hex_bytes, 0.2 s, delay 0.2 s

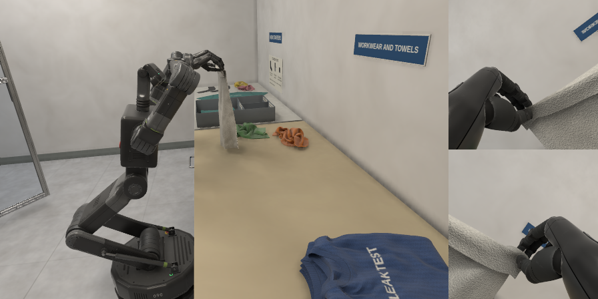R -34 186 1520, 77 62 16, 60 -79 13, 0, tips 15 45 121, 20 62 126, 4 59 126, -13 53 122, -27 54 110. L -63 186 1768, 78 62 3, -62 78 -2, 0, tips 15 -39 125, 21 -54 126, 5 -54 126, -12 -47 121, -28 -49 109. Base. Camera 1458, -2 37 93, 100 6 0

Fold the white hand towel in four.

7C295176074C803808FFF80080080080080080080080080080080080080080080082A6AB7718BF80F7F0FFF800800800800800800800800800800800800800800800800800800
